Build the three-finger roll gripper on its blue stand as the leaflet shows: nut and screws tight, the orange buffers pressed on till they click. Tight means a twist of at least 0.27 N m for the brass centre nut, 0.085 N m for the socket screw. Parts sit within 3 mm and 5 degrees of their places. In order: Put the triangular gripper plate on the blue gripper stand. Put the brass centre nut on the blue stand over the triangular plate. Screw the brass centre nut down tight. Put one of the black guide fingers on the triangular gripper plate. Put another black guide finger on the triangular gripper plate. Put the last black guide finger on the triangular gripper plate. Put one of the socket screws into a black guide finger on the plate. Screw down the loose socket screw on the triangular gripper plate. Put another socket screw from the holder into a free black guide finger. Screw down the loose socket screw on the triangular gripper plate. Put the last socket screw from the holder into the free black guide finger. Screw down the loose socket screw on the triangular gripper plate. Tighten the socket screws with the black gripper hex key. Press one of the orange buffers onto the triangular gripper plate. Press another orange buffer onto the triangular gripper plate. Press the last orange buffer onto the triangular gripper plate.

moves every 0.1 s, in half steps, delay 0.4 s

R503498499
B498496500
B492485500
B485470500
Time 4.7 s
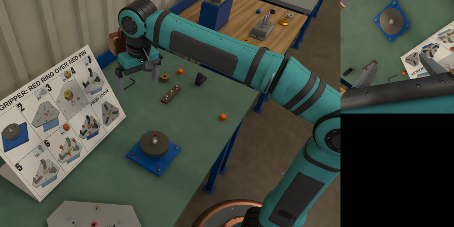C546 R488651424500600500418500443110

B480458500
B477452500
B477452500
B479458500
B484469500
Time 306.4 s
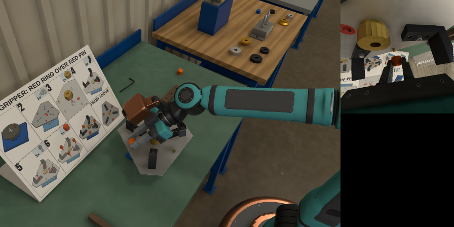C546 R484681392425561474533500406023

hold
hold
R503496499
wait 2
R503498499
R504502502
R504506502
R502508501
R503510499
R503510499503500499500
R503508499
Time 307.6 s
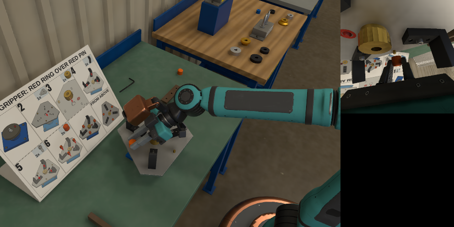C546 R484682392426561474533500406023

hold
hold
hold
hold
R503502499
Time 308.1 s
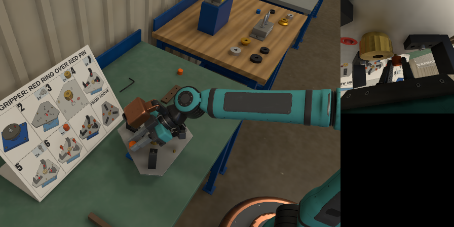C546 R484684392426562475533501406023

R503506499
R503510499
R503510499
hold
R503504499500500500500
R503502499
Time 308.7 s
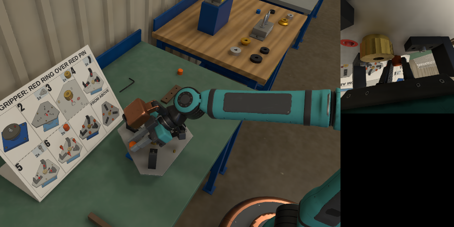C546 R484685392426562475533501406023

R503498499
hold
hold
R503498499500500500515
R503498499500500500513
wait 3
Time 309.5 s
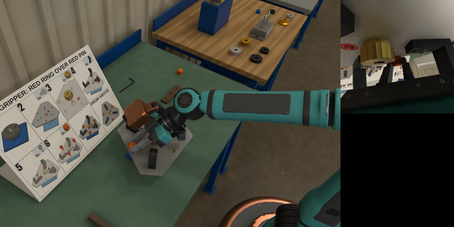C546 R484686393426562474533500406023

hold
R510472502
R525446508500502500506
R554422527500510500500
R581418549500522500500
R601422575500534500500
R608434595500544500500
R606450615501552498500
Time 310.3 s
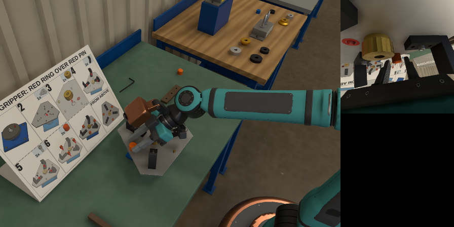C546 R485684393426562474533500406036

R602464629501558498500
R595478641501564498500
R588488647503566499500
R579500654503568499500
R573510658502568496500
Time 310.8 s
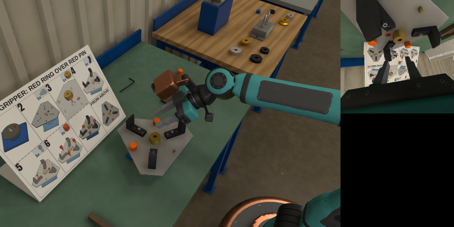C546 R505667409422562493508499400042

R565520661501568498500
R558528663501568498500
R547538663501566498500
R537544661501564498500
R527552659501560498500
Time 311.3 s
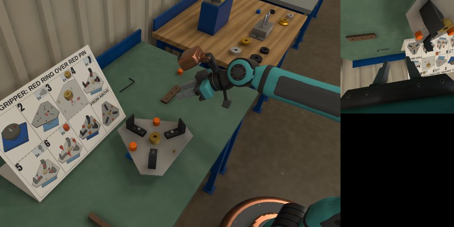C546 R524665442428563529461499408042

R515556656503556499500
R502562650503550499500
R491568641503544499500
R484568621501534498500
R480564596501524498500
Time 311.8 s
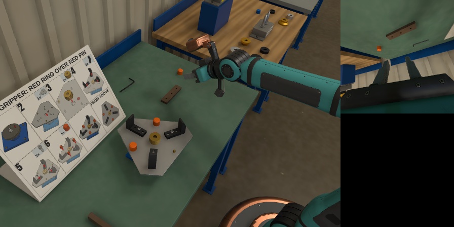C546 R534674477450564558423499436042

R481556568503514499500
R483548545
R492530525
hold
R502502501500500500500
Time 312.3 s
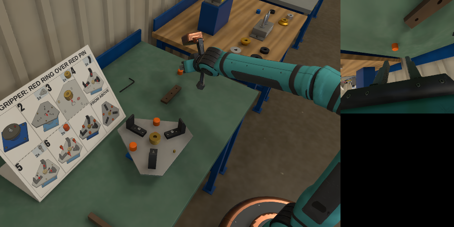C546 R533687504469565570408499460042

hold
hold
R498506504
R497512507
R495518511
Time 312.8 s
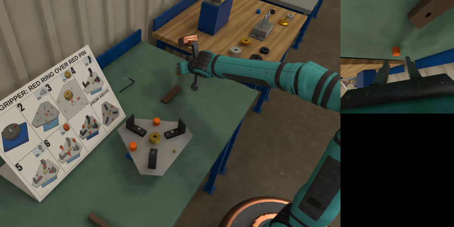C546 R530695512473564572407500464042

R497518512
R497518512
R496518514
R495518513
R495516513
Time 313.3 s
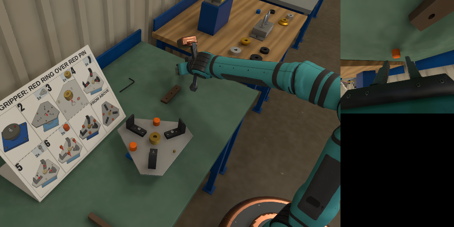C546 R529697513473564572407500464042

R495514511
R498512510
R500508506
hold
hold
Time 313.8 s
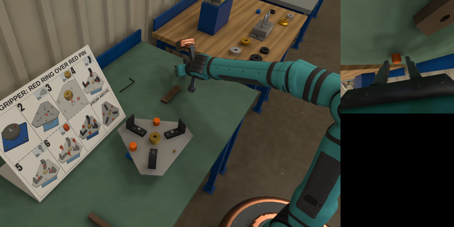C546 R528701516473564572407500464042

R501498498
R501498498500500500460
R501498498500500500460
R501498498500500500466
hold
R501490498
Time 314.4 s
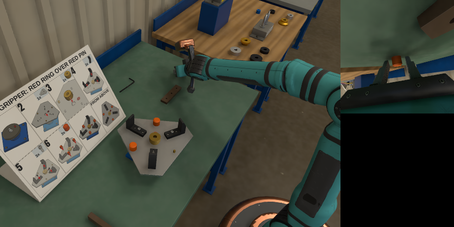C546 R528703517473564572407500464042

R501480498
R501462498
R503448499
R502450501
R503468499
hold
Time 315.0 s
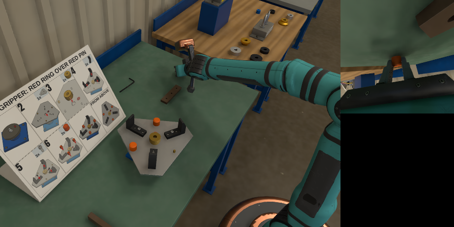C546 R528702517473564572407500464023

R501494498
hold
hold
hold
hold
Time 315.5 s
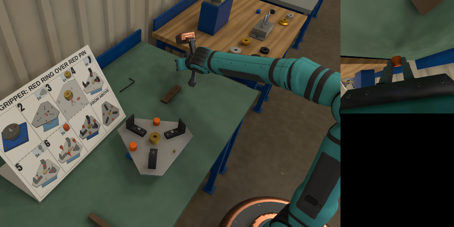C546 R528695517473564572407500464023

R497480475500496500500
R496462446500490500500
R493436406500484500500
R492426380500480500500
R489420359498476499500
R487420349497472501500
R486422345497470501500
R486428340499468502500
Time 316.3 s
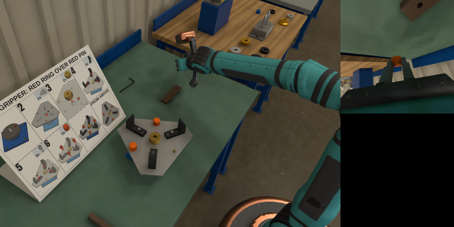C546 R527689510469564570408500460023

R487434339498468499500
R486438336498468499500
R486446332497466501500
R486454330497466501500
R487466328497466501500
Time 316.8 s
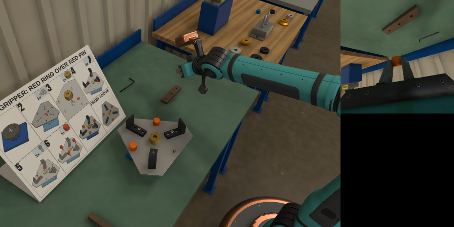C546 R524673478456564563418500443023

R486478325498466499500
R487496323497466501500
R487514323497466501500
R487538332497468501500
R488560346498470499500
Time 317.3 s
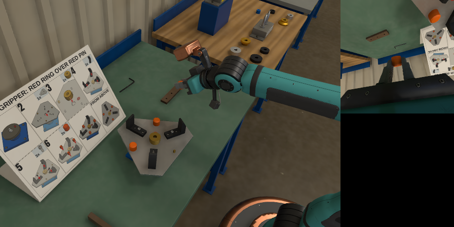C546 R521661441443564551434500425023

R491576375498476499500
R493580406498482499500
R495576444
R498564473
R499542491
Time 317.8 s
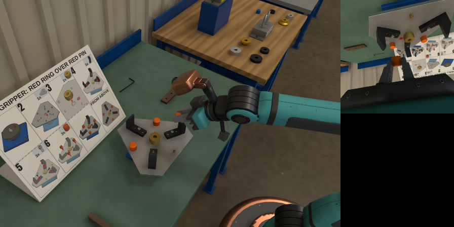C546 R518666405432564536453500412023

R501520498
hold
R501500498
hold
hold
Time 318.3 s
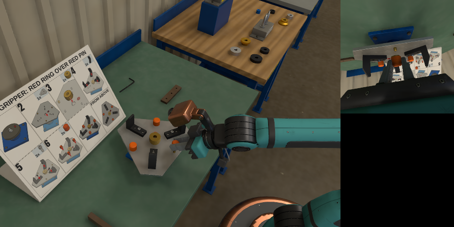C546 R517681393430565530460500408023

R501500498
R501504498
R499506497501500503500
R499506497
R501508498
R501510498
R501512498
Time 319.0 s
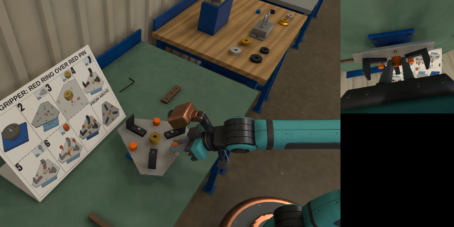C546 R517682393430565530460500408023

R501510498
R501508498
hold
hold
hold
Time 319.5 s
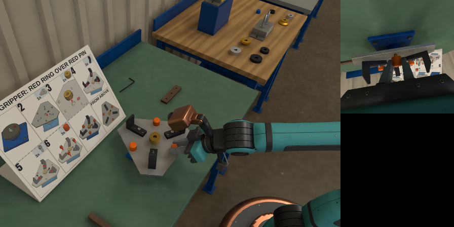C546 R517684393429564530460500408023

hold
R501502498
R501506498
R501510498
R500510500
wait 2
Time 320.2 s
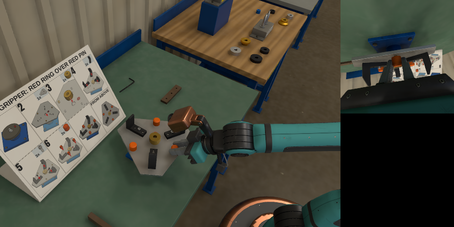C546 R517685393429564530460500408023

R498504499
R498502499
R499500497
hold
hold
R501498498500500500500
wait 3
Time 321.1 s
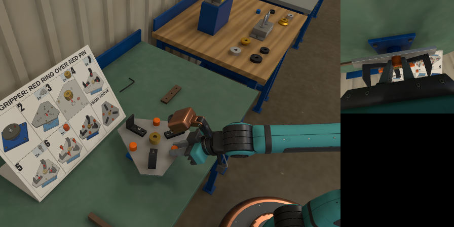C546 R517686393429564531460500408023

R501498498500500500515
R501498498500500500513
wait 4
R509474495
R519446491500500500534
R540412482500496500500
R556396474501494503500
R560394471500492504500
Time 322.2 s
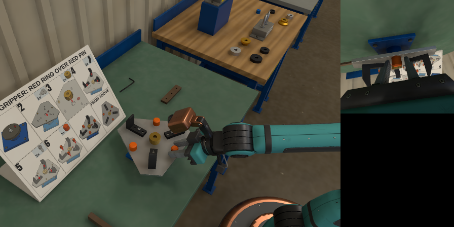C546 R517686392429564530460500408036

R555406471500490504500
R547428476501490503500
R538450481
R524470488
R511486494500498500500
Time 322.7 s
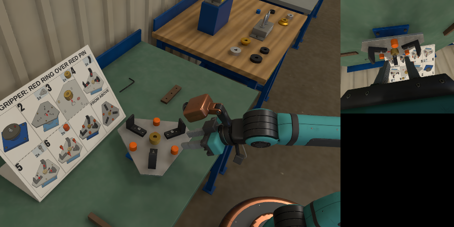C546 R527667388427563528464500407050

R502496496
hold
hold
hold
hold
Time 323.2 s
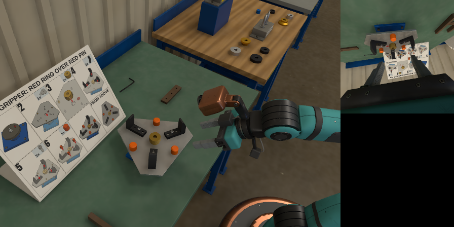C546 R533659385426562526467500405070

R498500499
R496500498
hold
hold
hold
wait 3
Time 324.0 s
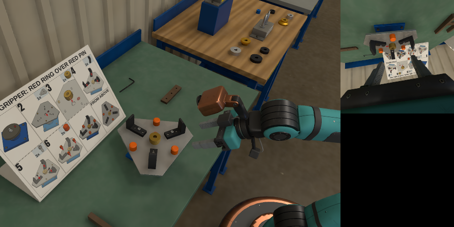C546 R533659385426562525468500405070

hold
hold
hold
hold
hold
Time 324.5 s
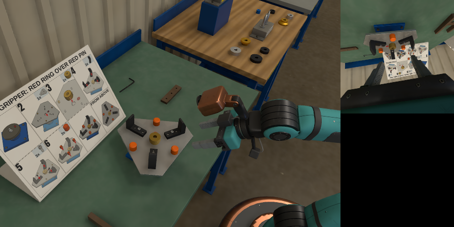C546 R533659385426562525468500405070

hold
hold
hold
hold
hold
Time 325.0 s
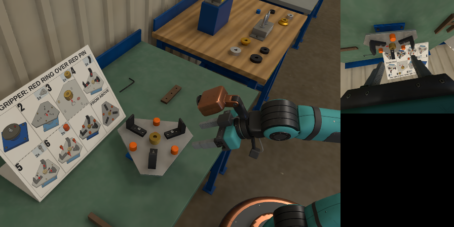C546 R533659385426562525468500405070

done
